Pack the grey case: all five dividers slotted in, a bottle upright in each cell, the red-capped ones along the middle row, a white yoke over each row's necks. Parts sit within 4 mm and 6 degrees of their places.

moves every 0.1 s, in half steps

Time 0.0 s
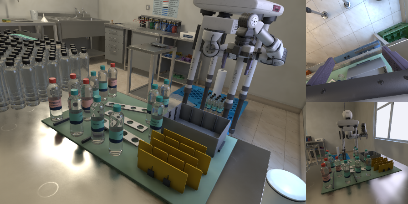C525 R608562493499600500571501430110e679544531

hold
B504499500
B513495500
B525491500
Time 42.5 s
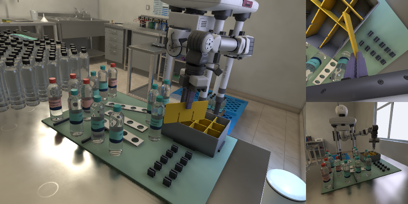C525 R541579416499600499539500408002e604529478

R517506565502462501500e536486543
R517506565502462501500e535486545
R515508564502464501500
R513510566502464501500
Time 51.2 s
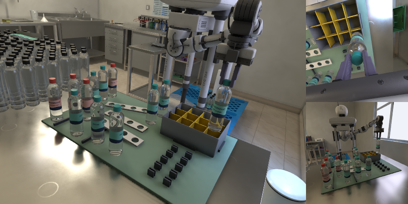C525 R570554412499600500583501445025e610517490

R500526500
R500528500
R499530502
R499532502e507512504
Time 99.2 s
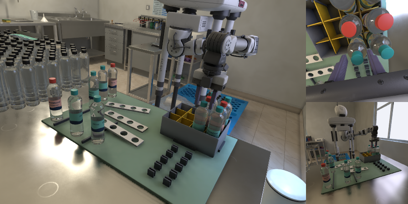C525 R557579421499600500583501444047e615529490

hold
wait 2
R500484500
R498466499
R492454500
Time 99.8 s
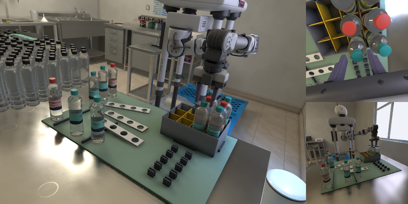C525 R557576421499600500583501445047e614528490

R478452498
R450464494e472474473
R423480493e461476462
R405486492e450482450
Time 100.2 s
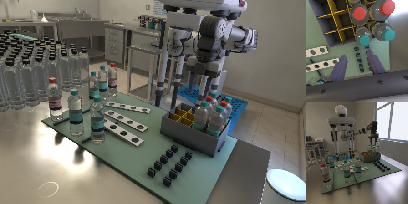C525 R547568420499600500583501444047e608523485

R396488492e442486446
R393490491e435486444
R393494491e432488448
R393496491e427490450
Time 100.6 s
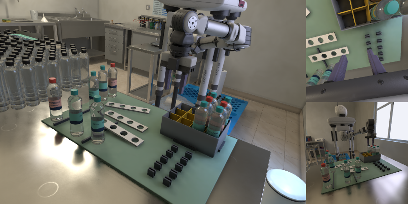C525 R524566418499600501583501444047e594520473

R393498491e424496452
R393500491e419496454
R393502491e416496460
R392506492e413502463
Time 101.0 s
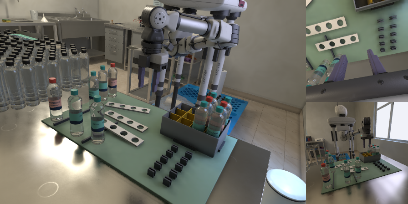C525 R500566416499600501583501445047e576518463

R393510491e410506466
R393512491e406506472
R393514491e403508477
R397514490
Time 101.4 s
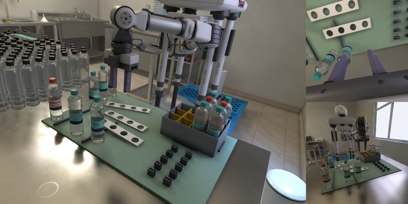C525 R477568414499600501583501445047e555520456

R407514492
R431510495
R455506496
R478504496
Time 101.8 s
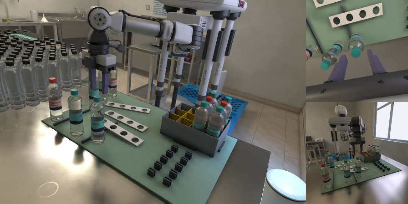C525 R461571412499600501583501445047e540523454

hold
hold
hold
R502516501
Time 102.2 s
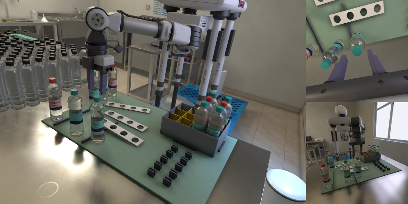C525 R460571412499600501583501444047e539523454

R502532501e507506498
R500542500
R500540500500500500460
R500528500500500500460
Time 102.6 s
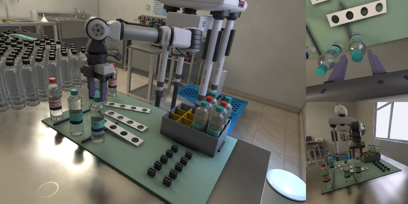C525 R460579412499600501583501445047e540526454

R500514500500500500460
hold
hold
R500498500500500500463
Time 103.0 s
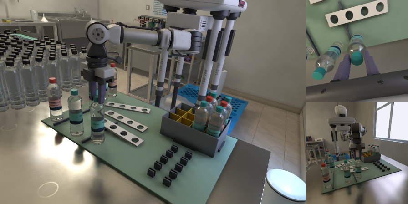C525 R460581412499600501583501445025e540527453

hold
hold
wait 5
R500484500
R502466501
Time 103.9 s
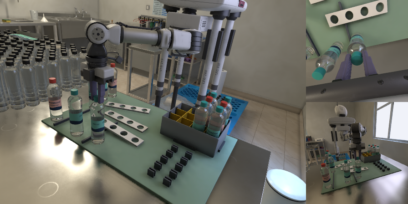C525 R460580412499600501583501445025e540527453

R508446502
R520434503
R543440508e539462511
R567450515
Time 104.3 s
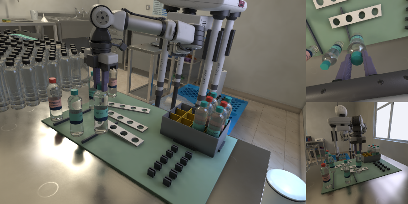C525 R465568413499600501583501444025e544521455

R583458515
R589460517
R593462518
R594464520e583478530
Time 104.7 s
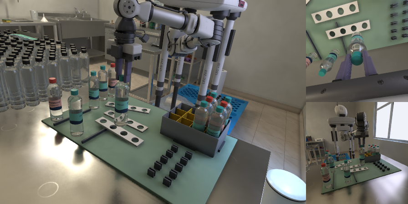C525 R484560417499600500583501445025e562516459

R594468520e582480533
R595470518e579484537
R597472519e578490539
R598474519e577494543
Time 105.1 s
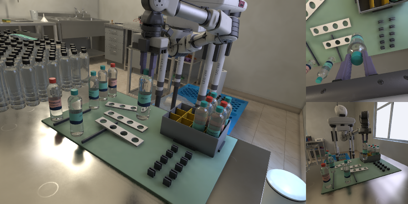C525 R504553421499600500583501444025e580513467

R596480521e574496546
R596486521e572502547
R598494519e571508549
R598502519e569514551
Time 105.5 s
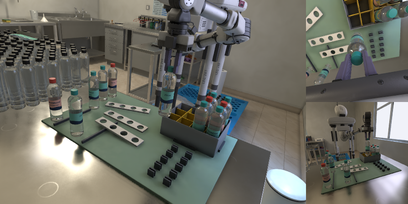C525 R525551425499600500583501444025e596513477

R593508518e563516551
R581510516e552516546
R561508513e536512535
R539502509e523508523
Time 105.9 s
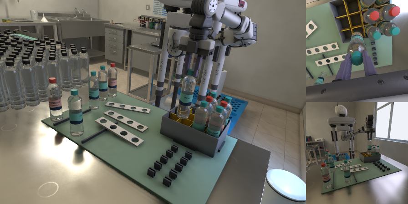C525 R542553429499600500583501445025e608517487

R518500503e509502511
hold
R500498500
hold
hold
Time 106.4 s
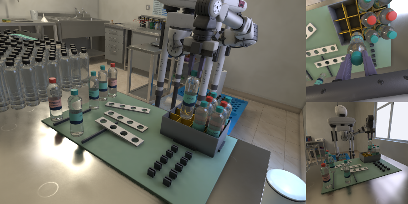C525 R545554429499600500583501444025e609517489

R500506500
R500518500
R500526500
R500528500
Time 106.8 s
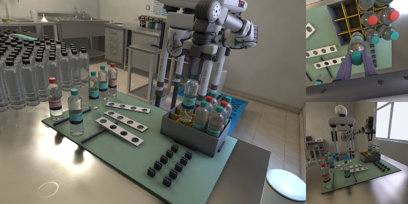C525 R545557429499600500583501444025e610519488

R500530500
R500532500
R500540500e508514502
R499550502e508516502
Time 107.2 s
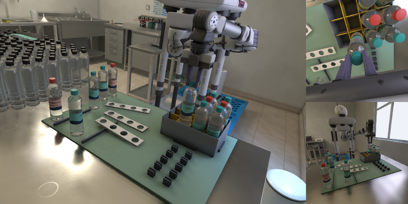C525 R545566429499600500583501444025e611523488

R499556502e508524500
R500556500e507528498
R500544500e505522497
R499530502500500500522
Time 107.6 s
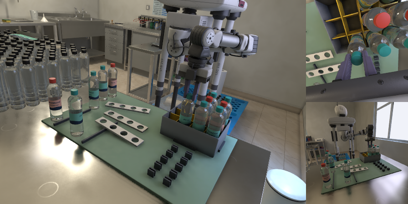C525 R545578429499600500583501445025e613529488

R501514502
R500502500
hold
R500498500
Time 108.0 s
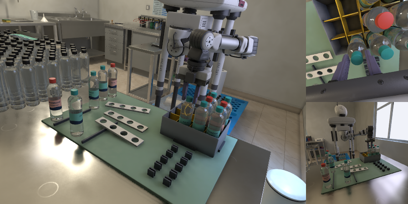C525 R545579429499600500583501445043e613530488

hold
hold
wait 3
R500502500
hold
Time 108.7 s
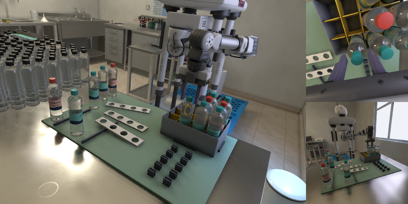C525 R545580429499600500583501445047e613530488

hold
hold
R500484500
R500468500
R495456505
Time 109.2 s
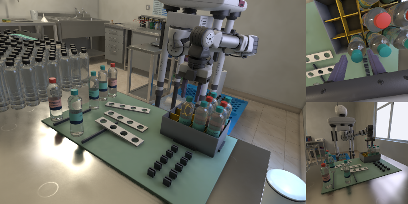C525 R545576429499600500583501445047e613528488

R486452513e493472502
R469464531e491470502
R450480550e490478497
R436488565e488482492
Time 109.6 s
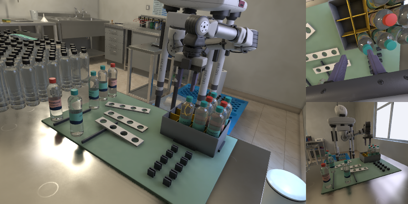C525 R538569436499600500583501445047e611523488

R430490572e484480489
R428490573e478478483
R425492574e471476479
R425494574e465474476
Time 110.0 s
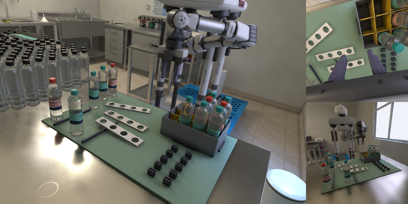C525 R523567452500600500583500445047e606518485

R425496574e460474472
R425496574e453490460
R425498574e446504449
R423500574e437500449
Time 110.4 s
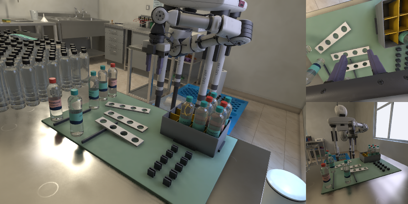C525 R507566468500600500583500445047e596515476

R425500574e426508444
R425502574e419500448
R425504574e410500452
R425506574e400500455
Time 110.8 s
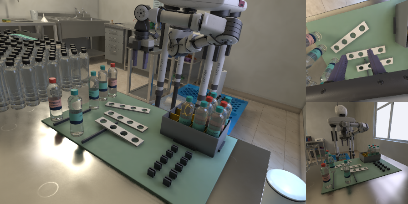C525 R490566485500600500583500445047e578514465

R425506574e394498462
R426508573e387508464
R428510573e384504476
R427510575502500501500e380508483
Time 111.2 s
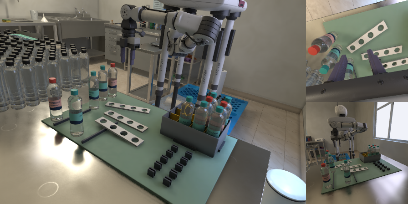C525 R474568501501600500583500445047e553515458

R426510573e378514491
R429512569
R437510563
R453506549e425510508
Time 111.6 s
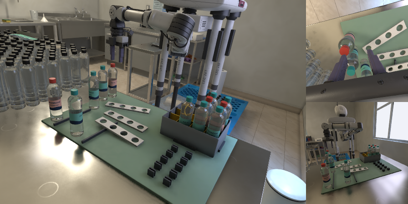C525 R459570516501600501583499445047e528515458

R470506531e446530501
R486504515e471524498
hold
hold
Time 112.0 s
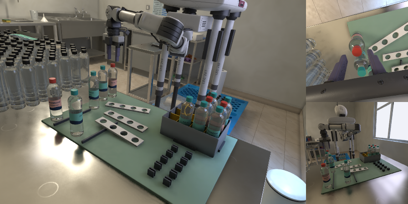C525 R455571520501600501583500445047e520519458

hold
R501516498
R500532500
R500542500
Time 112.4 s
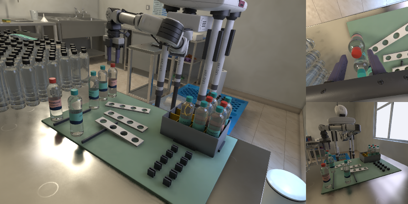C525 R455574520501600501583500445047e520521458

R500540500500500500460
R500526500500500500460
R500512500500500500460
hold
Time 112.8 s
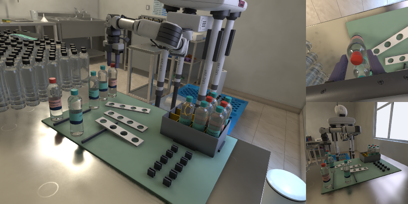C525 R455580520501600501583500445038e519524457

R500500500500500500463
R500500500
hold
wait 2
R500484500
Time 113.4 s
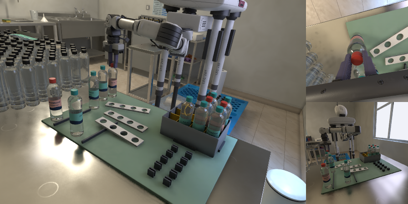C525 R455581520501600501583500445025e519524457

R502468499
R510450494
R520438489
R542444476e555478495
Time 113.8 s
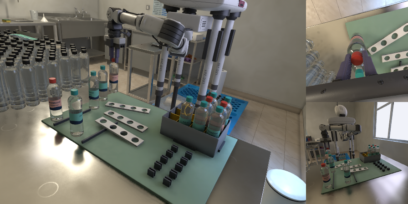C525 R457571519501600501583500445025e522520457

R564458464e582492488
R579468454e599506486
R585472449e607516489
R585472447e609520495
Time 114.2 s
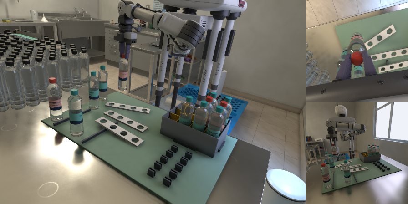C525 R473564510500600501583500445025e543521455

R586472445e622506509
R587474443e632492525
R585474441e636480542
R583476440e632480554
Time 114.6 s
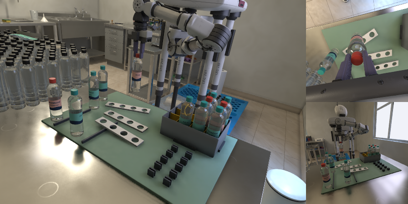C525 R492558497500600501583501445025e571520460

R583478440e622488561
R584480438e613492569
R582480436e602492574
R580480435e589492575
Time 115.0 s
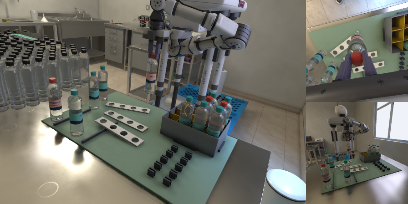C525 R510554484500600501583501445025e596519475

R579482433e576488577
R578484430e562498567
R578486430e551494564
R576492430e543498556
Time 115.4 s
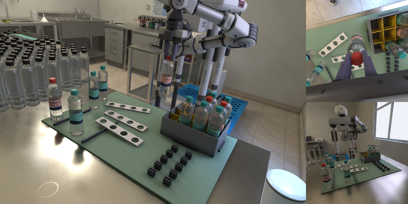C525 R527551469500600501583501445025e610518490

R576498430e533492553
R574504427e526500541
R573506425498500499500e518510524
R568506428e510492524
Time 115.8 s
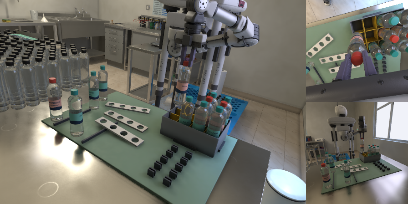C525 R543552453499600501583501444025e617519499

R560508434e505488518
R545504450e503500505
R528502466e501508496
R511500482e499504496
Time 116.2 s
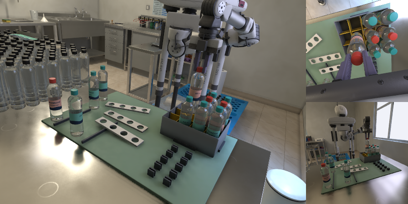C525 R553553442499600500583501445025e618518501

R502500494e499500498
hold
hold
R499508502
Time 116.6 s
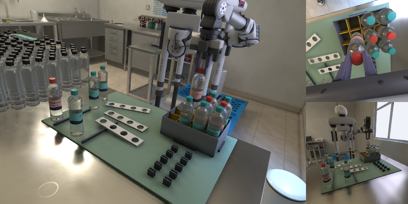C525 R554554442499600500583501445025e618518501

R498518501
R498524501
R499528502
R500530500
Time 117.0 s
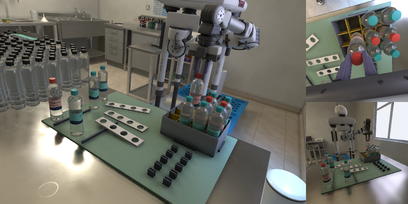C525 R553560442499600500583501445025e619521501

R500532500e504510501
R500540500e506514502
R499550502e506522500
R499556502e507530498
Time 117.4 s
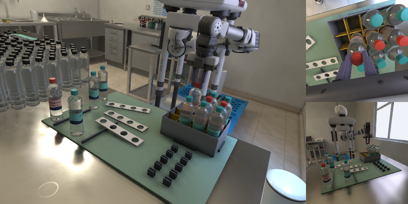C525 R553570442499600500583501445025e620525501

R502556501e506526500
R500544500
R500530500502500501522
R499514502
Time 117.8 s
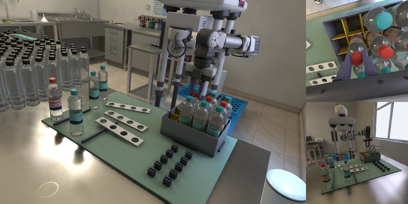C525 R553579442499600501583501445025e621531500

hold
hold
R500500500
hold
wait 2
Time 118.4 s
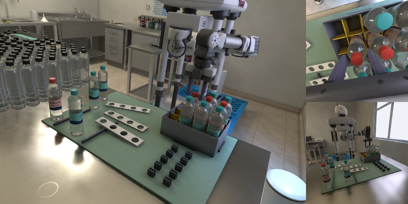C525 R553579442499600501583501445047e621531500

R500484500
R498468499
R491456502
R479452507
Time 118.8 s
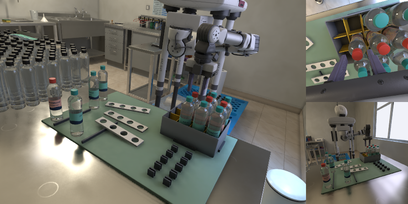C525 R553574442499600501583501445047e620528500

R454464516e480466482
R429480524
R411488529
R402490533500500500500e454474448
